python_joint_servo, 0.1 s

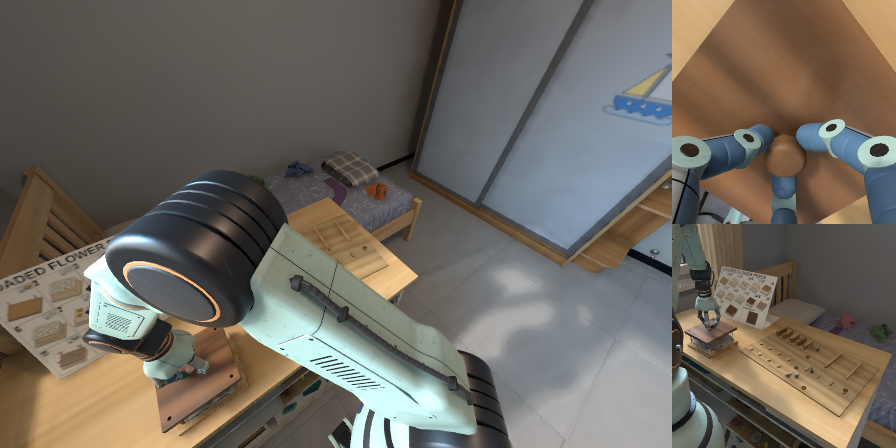R joints -41 36 99 -7 41 122, 376 343 109, -1 -1 -100, 24 -97 0, 21, tips 0 -16 146, 16 9 145, -18 10 146. Torso joints 295. Base. Camera 36 161 751, 57 -43 -70, -60 -80 0
arm.servo_j([-0.721, 0.629, 1.729, -0.114, 0.710, 2.133])
arm.gripper.move(0.021)
arm.move_thumb(0.000, -0.016, 0.146)
arm.move_index(0.016, 0.009, 0.145)
arm.move_middle(-0.018, 0.010, 0.146)
torso.move(0.295)
base.move(0.000, 0.000, 0.000)

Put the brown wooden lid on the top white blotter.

arm.servo_j([-0.718, 0.654, 1.705, -0.094, 0.727, 2.108])
arm.gripper.move(0.006)
arm.move_thumb(0.000, 0.008, 0.131)
arm.move_index(-0.012, -0.007, 0.126)
arm.move_middle(0.013, -0.008, 0.124)
